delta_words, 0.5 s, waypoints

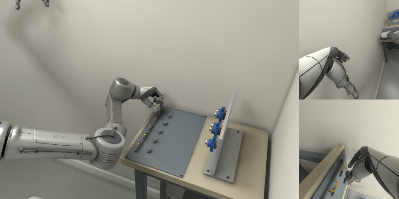R 55 718 934, 72 62 -31, 40 0 92, 3, tips 17 37 122, 18 65 124, 7 47 80, -11 43 71. L -526 307 1158, 0 100 0, -87 0 -50, 104, tips 9 10 133, 25 -112 135, 6 -113 135, -11 -113 131. Base. Camera 758, 0 58 81, 100 0 0

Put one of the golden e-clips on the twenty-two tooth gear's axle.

R left 6 down 5 away 5 tipnear 2 tipright 4 open 15t499489500i499510500m500500500r500500500 L right 0 tipaway 0t500500500 B500500500
